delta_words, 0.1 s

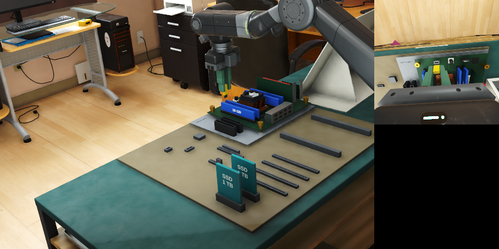R 64 578 1466, 0 100 -1, 74 0 67, 16. Base. Camera 670, -4 43 90, 100 10 0

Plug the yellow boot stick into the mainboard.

R down 9 away 1 tipaway 0 close 16 B500500500
